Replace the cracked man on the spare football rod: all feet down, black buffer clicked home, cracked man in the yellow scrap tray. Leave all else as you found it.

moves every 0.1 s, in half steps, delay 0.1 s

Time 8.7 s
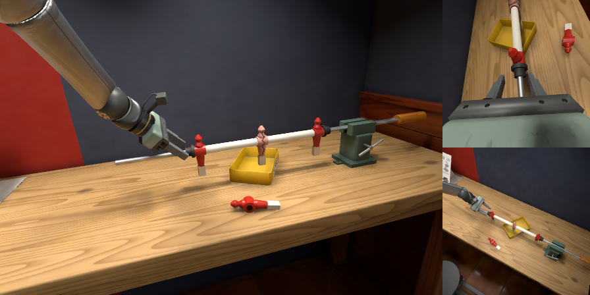C520 R470563423561570538525529408050e428463331

R506506504
hold
hold
hold
R504502494
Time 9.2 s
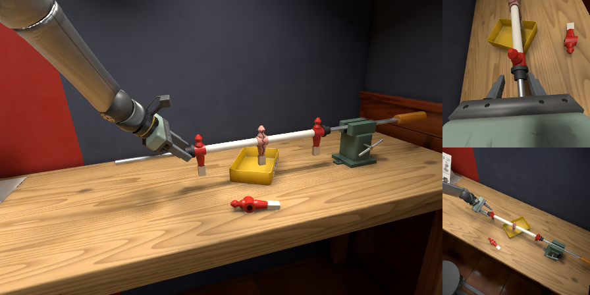C520 R472564424560570538525529408050e428464333

R506506489
hold
hold
hold
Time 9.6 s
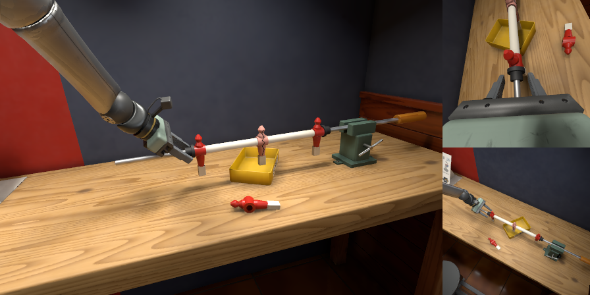C520 R472565422560570538525529408050e428464333

R499500498
hold
R500500500500500500460
R500500500500500500460
R500500500500500500462
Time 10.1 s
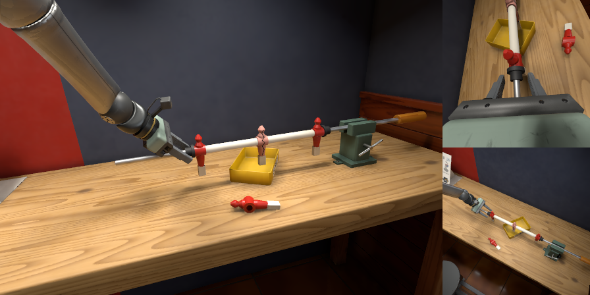C520 R472565422560570538525529408038e428463333

hold
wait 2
R494498501
R486498498
R479498497
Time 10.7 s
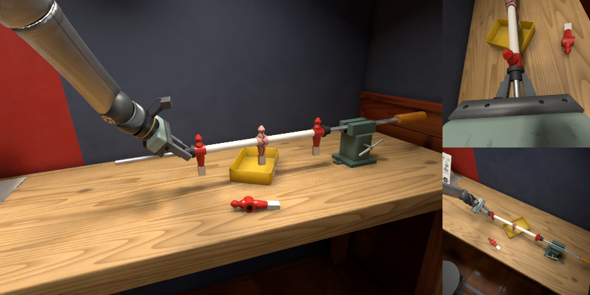C520 R472565422561570538525529408024e428463333

R471498494
R470498492
R485500496
R490500498
